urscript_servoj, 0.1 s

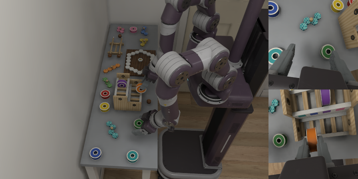R joints -40 21 45 112 28 -25 11, 357 4 136, 43 11 -89, 4 -99 -10, 20. L joints 35 32 40 121 -50 -47 -9, 367 249 130, 57 -29 -77, -36 -93 8, 78. Torso joints 801. Base. Camera 351 891 1106, 4 -66 -75, -100 -6 0
servoj([-0.7002, 0.3689, 0.7808, 1.9585, 0.4858, -0.4353, 0.1957]) # right
rq_move(202) # right
servoj([0.6065, 0.5643, 0.6940, 2.1162, -0.8739, -0.8240, -0.1543]) # left
rq_move(44) # left
set_torso([0.801])
set_base([0.000, 0.000, 0.0000])

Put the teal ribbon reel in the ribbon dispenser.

servoj([-0.7772, 0.4591, 0.6914, 1.9782, 0.7677, -0.4653, 0.0147]) # right
rq_move(255) # right
servoj([0.6193, 0.5793, 0.6934, 2.0804, -0.7458, -0.7516, -0.1372]) # left
set_base([0.000, 0.000, -0.0004])
